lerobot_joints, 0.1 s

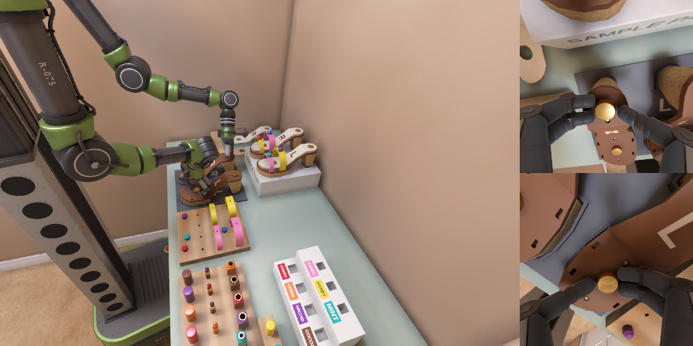R joints -18 -8 81 37 -88 63, 325 -71 839, 1 0 -100, 62 -79 1, 27, tips 0 -23 129, 12 21 130, -12 22 130. L joints -16 18 60 39 -86 74, 505 25 895, 0 1 -100, -45 -90 -1, 27, tips 0 22 129, 12 -22 131, -12 -21 130. Torso joints 835. Base. Camera 188 -795 1539, 39 66 -64, 88 -47 5
{"right_j1.pos": -18.3, "right_j2.pos": -8.1, "right_j3.pos": 80.8, "right_j4.pos": 37.1, "right_j5.pos": -88.2, "right_j6.pos": 63.4, "right_grip.pos": 22, "right_thumb_x.pos": 0.0, "right_thumb_y.pos": -22.7, "right_thumb_z.pos": 129.5, "right_index_x.pos": 11.5, "right_index_y.pos": 21.4, "right_index_z.pos": 130.3, "right_middle_x.pos": -11.5, "right_middle_y.pos": 21.6, "right_middle_z.pos": 130.4, "left_j1.pos": -16.5, "left_j2.pos": 17.6, "left_j3.pos": 59.6, "left_j4.pos": 38.8, "left_j5.pos": -86.4, "left_j6.pos": 74.3, "left_grip.pos": 21, "left_thumb_x.pos": 0.0, "left_thumb_y.pos": 22.2, "left_thumb_z.pos": 129.0, "left_index_x.pos": 11.5, "left_index_y.pos": -21.7, "left_index_z.pos": 130.7, "left_middle_x.pos": -11.5, "left_middle_y.pos": -21.2, "left_middle_z.pos": 130.1, "t1.pos": 834.6, "forward.pos": 0.0, "left.pos": 0.0, "turn_left.pos": 0.0}

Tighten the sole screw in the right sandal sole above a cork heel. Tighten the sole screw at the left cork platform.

{"right_j1.pos": -22.7, "right_j2.pos": -2.5, "right_j3.pos": 75.2, "right_j4.pos": 24.3, "right_j5.pos": -104.3, "right_j6.pos": 37.8, "right_grip.pos": 22, "right_thumb_x.pos": 0.0, "right_thumb_y.pos": -23.1, "right_thumb_z.pos": 129.7, "right_index_x.pos": 11.5, "right_index_y.pos": 20.9, "right_index_z.pos": 129.8, "right_middle_x.pos": -11.5, "right_middle_y.pos": 21.6, "right_middle_z.pos": 130.6, "left_j1.pos": -17.2, "left_j2.pos": 9.7, "left_j3.pos": 70.4, "left_j4.pos": 38.9, "left_j5.pos": -65.1, "left_j6.pos": 104.5, "left_grip.pos": 21, "left_thumb_x.pos": 0.0, "left_thumb_y.pos": 22.4, "left_thumb_z.pos": 128.9, "left_index_x.pos": 11.5, "left_index_y.pos": -21.6, "left_index_z.pos": 130.8, "left_middle_x.pos": -11.5, "left_middle_y.pos": -21.2, "left_middle_z.pos": 129.9, "t1.pos": 834.5, "forward.pos": 0.0, "left.pos": 0.0, "turn_left.pos": 0.0}
